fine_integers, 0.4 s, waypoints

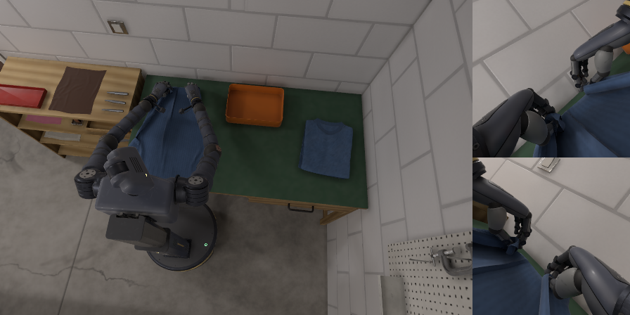R 794 -47 843, 58 27 -77, 69 33 64, 0, tips 15 43 122, 22 58 127, 3 59 126, -14 60 123, -30 62 112. L 792 70 842, 58 -27 -77, -70 32 -64, 2, tips 16 -38 121, 21 -55 126, 4 -56 125, -14 -61 123, -30 -63 111. Base. Camera -223 -410 2361, 36 2 -93, 7 -100 0
79387,-4714,84253,14187,22354,8077,36,1467,4305,12169,2238,5830,12663,277,5852,12554,-1360,6006,12288,-3005,6182,11158,79243,7027,84230,-14311,22298,-8102,221,1572,-3844,12110,2142,-5506,12555,392,-5624,12480,-1372,-6097,12285,-2997,-6298,11136,0,0,0

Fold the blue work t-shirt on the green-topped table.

79340,-4687,84794,14182,22350,8086,5176,1531,1417,12446,2038,8030,12463,443,7989,12543,-1264,7971,12139,-2760,8138,10922,79263,7009,84736,-14393,22298,-8022,5165,1540,-1286,12453,2042,-8006,12455,390,-8017,12483,-1271,-7950,12163,-2750,-8168,10915,-45,0,-2
